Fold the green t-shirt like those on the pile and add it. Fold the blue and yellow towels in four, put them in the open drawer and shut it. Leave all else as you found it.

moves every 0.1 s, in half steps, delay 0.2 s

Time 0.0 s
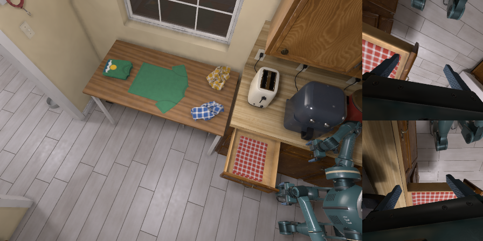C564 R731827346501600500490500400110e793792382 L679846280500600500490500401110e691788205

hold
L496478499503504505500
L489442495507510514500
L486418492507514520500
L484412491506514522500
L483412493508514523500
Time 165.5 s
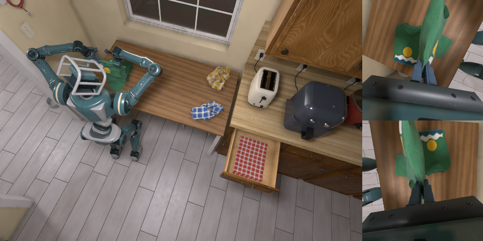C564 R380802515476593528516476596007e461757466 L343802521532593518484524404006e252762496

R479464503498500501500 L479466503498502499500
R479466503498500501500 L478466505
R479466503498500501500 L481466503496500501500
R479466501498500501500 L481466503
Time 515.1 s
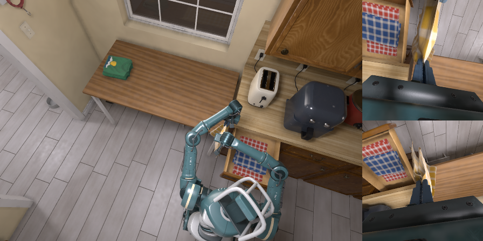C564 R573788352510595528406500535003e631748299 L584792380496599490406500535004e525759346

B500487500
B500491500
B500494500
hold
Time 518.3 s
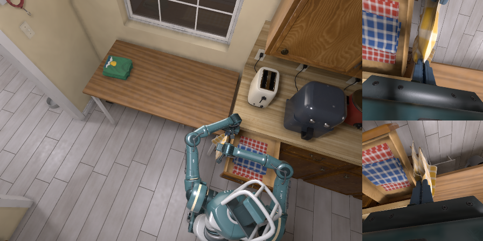C564 R579819348510595528406500535003e642758303 L590824376496599490406500535004e523771349

B500499500
B501495500
B501490500
B502484500
L502500501 B503479500
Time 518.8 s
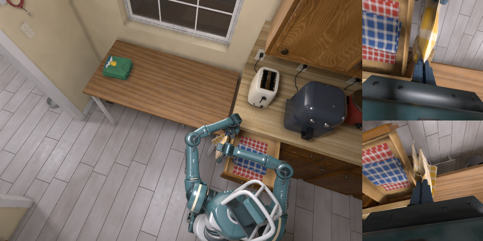C564 R581819347510595528406500535003e644758303 L591824375496599490406500535004e525771348

B504474501
B504470501
B504467500
B504465500
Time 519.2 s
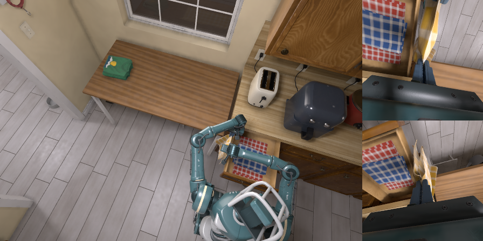C564 R590819346510595528406500535003e655758301 L600824374496599490406500535004e535771346

B505465500
B505464501
B504465501
B504467500
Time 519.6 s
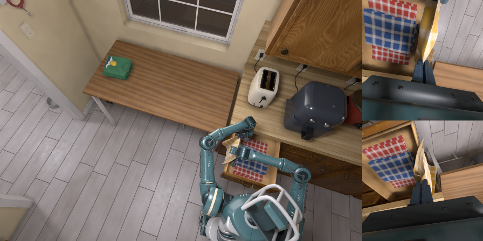C564 R605819342510595528406500535003e670758297 L615824370496599490406500535004e551771343

B504470500
B504474500
B503479500
B502484500
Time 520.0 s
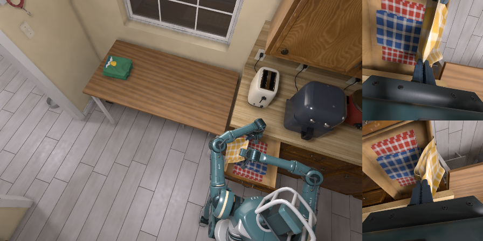C564 R618819339510595528406500534003e683758295 L629824367496599490406500534004e563771340

B501490501
B500495501
hold
hold
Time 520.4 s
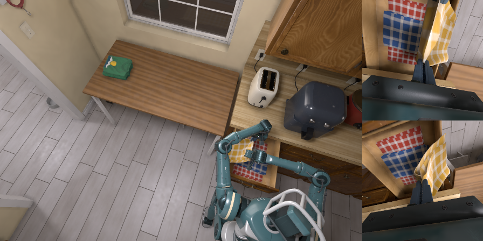C564 R624819338510595528406500534003e688758294 L635824366496599490406500534004e568771338

hold
hold
hold
hold
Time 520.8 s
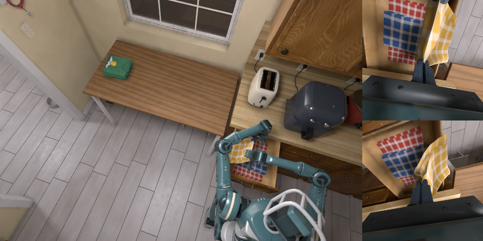C564 R624819338510595528406500534003e688758294 L634824366496599490406500534004e568771338

hold
R509510498499500502500 L509510498501500502500
R518520496499500504500 L518520496503500503500
R524524496500500506500 L524524496503500503500
R522524495500500506500 L522522495503500505500
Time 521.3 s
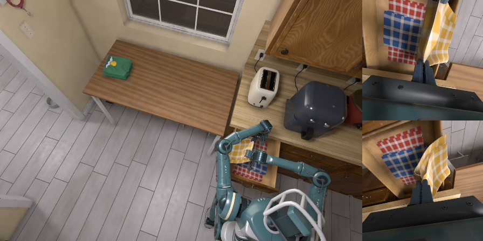C564 R625821337509596528406499534003e690759294 L636825365495599491406499534004e570772339

R520524495 L521522497503500505500
R522524495499500504500 L521524497503500503500
R520524495 L518524496503500503500
R518524494499500502500 L518524496
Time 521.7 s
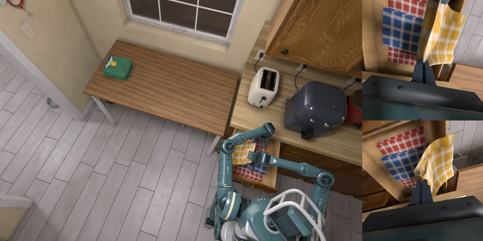C564 R630826336506596528406496534003e697761293 L641830364492599493406495534004e575773339

R518524496501500502500 L515522498
R518524496 L515524498499500502500
R518524496501500502500 L518524496501500502500
R518524496 L518524496501500502500
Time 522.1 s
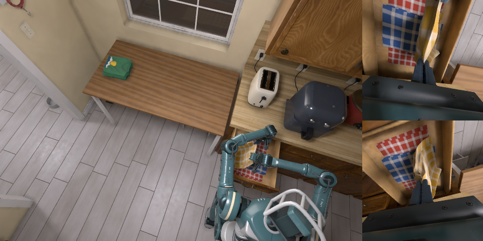C564 R634832335504596528406493534003e701764293 L644836364491599494406493534004e579776339

R518524496499500502500 L515524498501500502500
R518526496499500504500 L515524498
R518526496 L513524497
R516524496 L513524497501500502500
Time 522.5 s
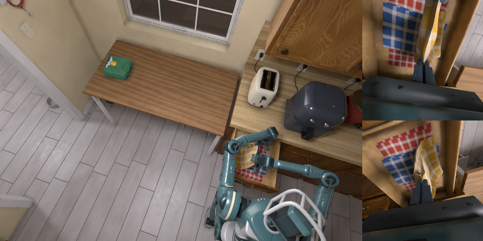C564 R638836335502596528406492534003e706766293 L648841363489599495406492534004e583778339

R511524497502500501500 L511526499
R513526497 L511526499
R515526498 L511524499
R513526497499500502500 L513524499
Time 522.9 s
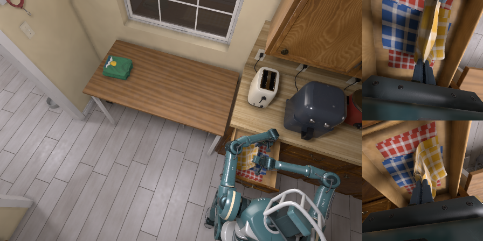C564 R641842334501596529406491534003e709769293 L650846362488599495407490534004e587781339

R513526497 L513524499
R515526498 L513524497501500502500
R516526496 L513524497
R518526494501500502500e514506495 L516524496
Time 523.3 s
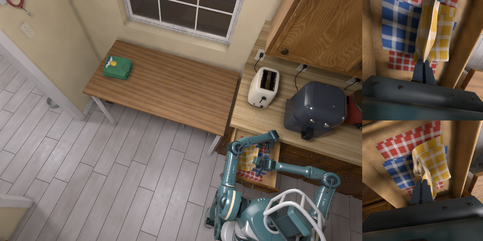C564 R644848333500596529407490534003e711772292 L653852362487599496407490534004e590784339

R522526495 L518524496
R522526495 L518524496
R520528493 L518526494499500502500
R520526493 L518524496
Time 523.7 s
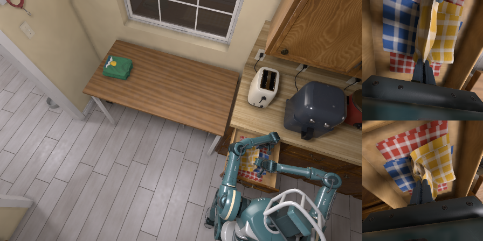C564 R648853332499596530407489534003e715774291 L656857361487599496407489534004e594787338

R520526493 L520524495
R520526495501500502500 L520524495502500501500
R522526494 L520524495
R525526492 L520522493501500502500
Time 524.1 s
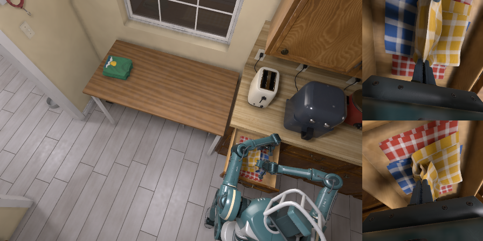C564 R652859331499595530407488534003e718777290 L660862360486599496407488534004e599791337

R525526492 L520522493
R525526490499500502500 L520522493
R525524490 L520522493
R523522492 L520520493501500502500
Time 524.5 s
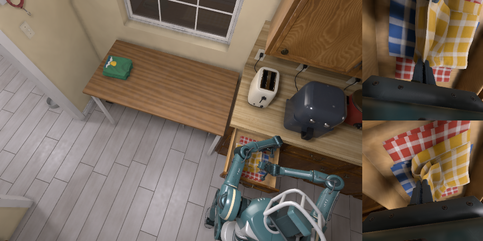C564 R658865329498595530407487534003e723780288 L665867359485599496407487534004e605795335

R514514495 L514514495
hold
hold
hold
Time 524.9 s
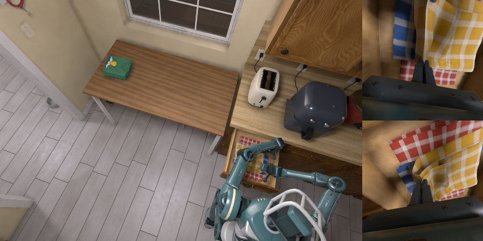C564 R662869328497595530407486534003e725782287 L668870357484599497407486534004e609797332

L500498500
R500500500
R504502499 L502500499
R511506497502498501500 L504504499500498500500
R516506496502496501500 L507506498
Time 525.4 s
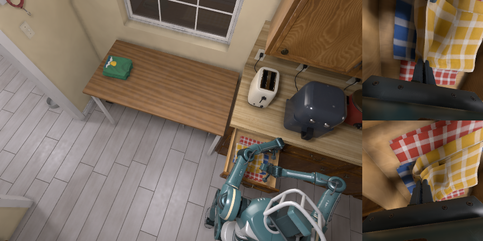C564 R662869328497595530407487534003e725782287 L668870357484599497407486534004e609797332

R516506496500496500500 L507504498500496500500
R513506497 L507504498
R513506497501498498500 L506504500500496500500
R515506498501496498500 L509506498
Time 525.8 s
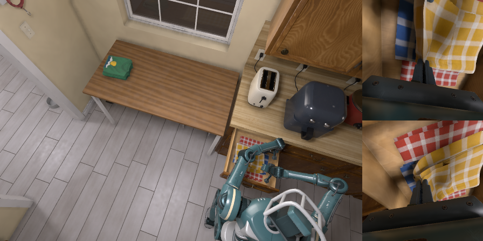C564 R665870327497595531406486532003e728782285 L670871357484599497406486531004e611798331

R515506498 L509504498500498500500
R516508496500496500500 L509506498500496500500
R516510496 L509506498
R515510498501496498500 L509506498502498501500
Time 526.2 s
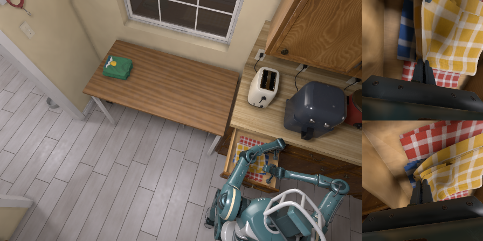C564 R668871326496595531405487529003e730783283 L672872357484599496405486529004e613799330

R515510498 L509506498502496501500
R518508496501498498500 L511508499
R518508496500498500500 L511508499501498498500
R511506499500498500500 L506504500
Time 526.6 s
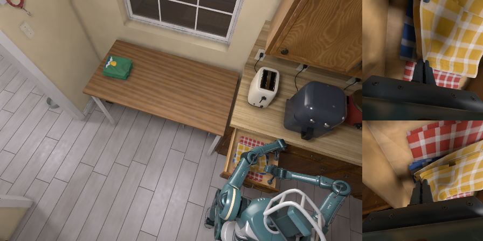C564 R672873326497595531405488527003e732784281 L674874356484599496405485527004e616801328

L502500501500498500500
hold
R501500498
R501500498500500500518 L500500500500500500517
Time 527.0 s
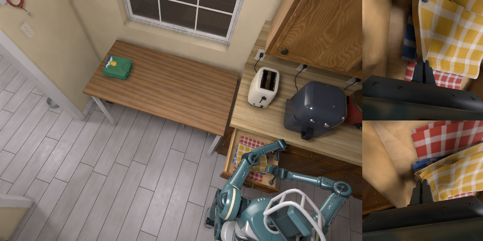C564 R673874326497595531404488526003e733784280 L674874356484599496404486526004e617802327

R500504500499500498500 L500504500
R500508500497500495500e487494511 L500510500
R500508500
hold
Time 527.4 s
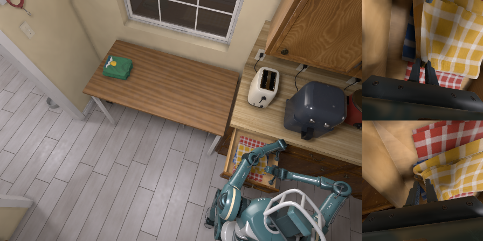C564 R673875325498595530404490527021e732784281 L674875356484599496404486526021e617802327

hold
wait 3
L502502499
R502500501499500498500 L507502498
L511502497
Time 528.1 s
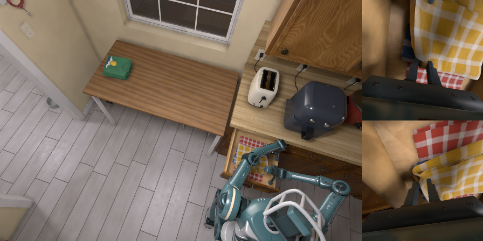C564 R673876325499595530404490526021e732783282 L675876356484599496404486526021e617803327

R502502501499498498500 L511502497501500498500
R502502499 L510504494
R502502499499500498500 L512504495501500498500
R504502499499500496500 L512502495501500498500
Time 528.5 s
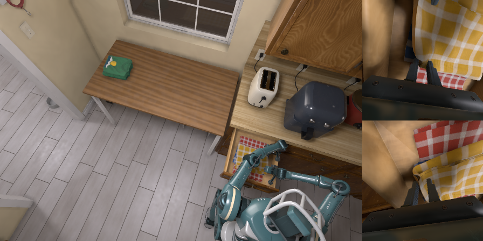C564 R673876325500596529404492526021e731783282 L677876355485599496404486526021e619803325

L511502497501500496500
R502502501499500498500 L511502497
R502502501499500498500 L511502497
R502502499 L511502497501502498500
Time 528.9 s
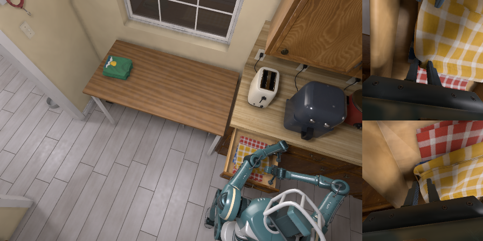C564 R674876325502596528404495526021e730783283 L679877354487599497404488526021e620804324

R503500497501500498500 L511502497
R503500497 L510502494501500496500
R502502499499500498500 L510502494
R502502499 L511500497501500496500
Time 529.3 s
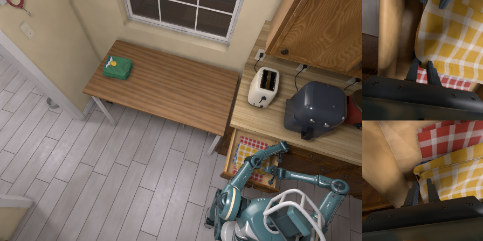C564 R675876325503596528403496526021e730783283 L681877353488599497404489527021e622805323

R502502499499500498500 L512500495501500496500
R505500497 L512500495501500496500
R502500499501500498500 L511502497501500496500
R502500499501500498500 L512502495
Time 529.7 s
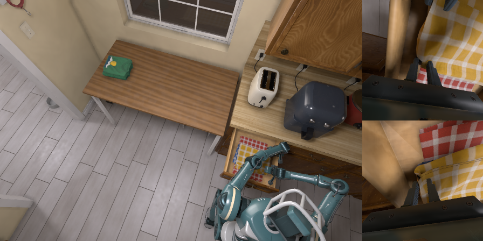C564 R675877325505596527403498526021e730783283 L684877352491600498404492526021e622805323

R503502497499500498500 L510502494501500496500
L507500496
hold
hold
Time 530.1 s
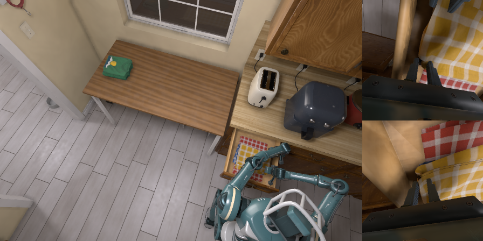C564 R676877324506596527403499526021e730783283 L686877351494600499404494526021e622805322

hold
R498482499 L498482499
R496464499 L498462499
R496454499 L496452499
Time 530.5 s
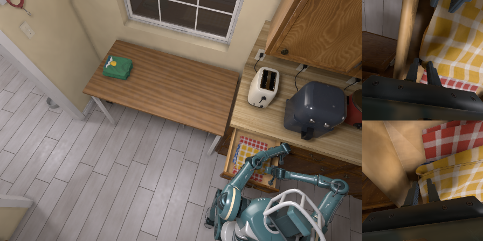C564 R676877324506596527403499526021e730782283 L686877351494600499404494526021e622804323

R494454498500502500500 L494454498e482462514
R485454496 L483452502501500498500
R473452493498502501500 L472450505501502498500
R467450491496502501500 L466450503499502498500
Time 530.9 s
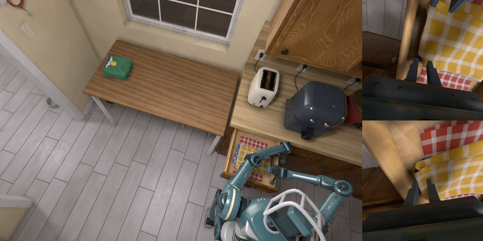C564 R675867324507596527404499527021e730776281 L685867351494600499404494526021e617796327

R469448492496502499500 L466448503499502496500
R469448492496502499500 L464448503501502496500
R467450491496502501500 L464450503501502496500
R469450492496502501500 L466450503
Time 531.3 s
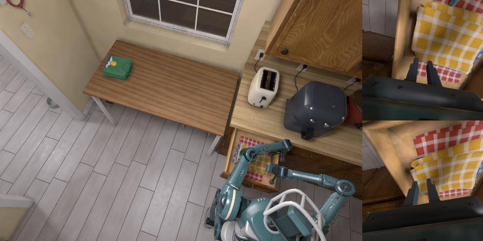C564 R668856322507597524404500528021e726770282 L678856352497600499404497528021e606787334

R469450492496500501500e477468500 L466450503501502498500
R470450490496500501500 L466450503501502498500
R472454490496502499500 L468452504501502498500
R483472495 L481470501
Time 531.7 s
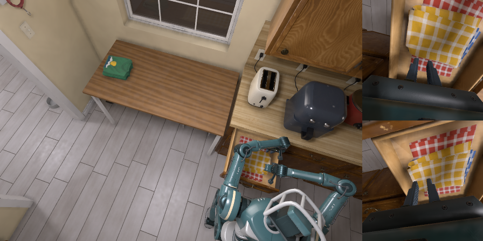C564 R660844320506598521404500529021e722763282 L669844353499600500404499529021e596780336

R492490498498500499500 L494490500
L502500501498500499500
hold
hold
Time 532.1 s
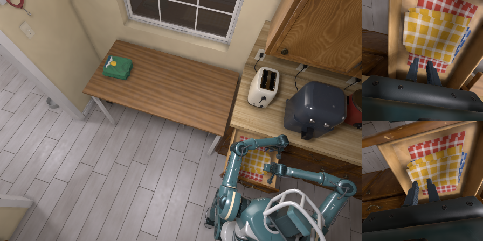C564 R658840319507598520404501530021e720761282 L667840353499600500404499530021e593778337

hold
R510498494500502500497 L479510494
R520496489 L457520489500502500500e458492510
R523496485499502502500 L448524486e449496511
